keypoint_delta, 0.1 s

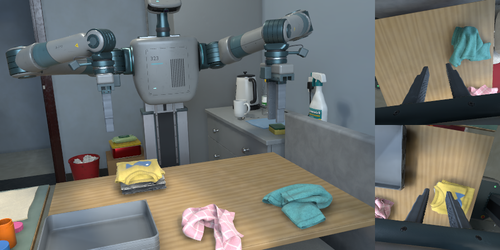R -256 236 1055, 0 100 0, -26 0 96, 39. L 264 238 1066, 0 100 0, 26 0 -97, 41. Base. Camera 478, -1 23 97, 100 5 0

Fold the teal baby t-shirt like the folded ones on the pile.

R520500498504499496503501496 L500500500 B500500500
